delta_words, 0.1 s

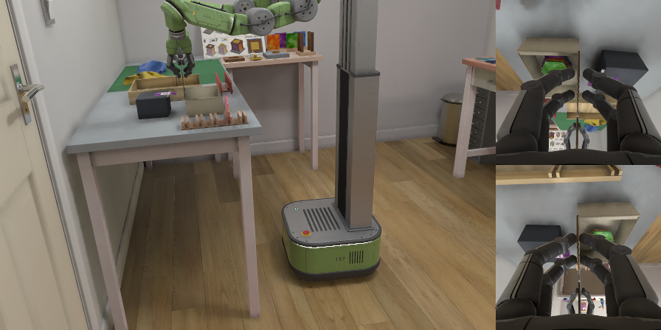R -311 277 1947, 6 92 -40, 99 0 15, 2, tips 18 -9 147, 18 9 147, -18 9 147, -18 -10 147. L -267 277 1660, -6 91 40, -99 0 -15, 10, tips 18 13 146, 18 -13 147, -18 -13 147, -18 14 146. Base. Camera 1357, -2 38 93, 100 6 0

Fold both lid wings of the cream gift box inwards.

R down 3 near 1 tipaway 0 close 2t500501500i500496500m500498500r500505500 L down 3 away 2 tipaway 0 close 8t500496500i500505500m500505500r500495500 B500500500
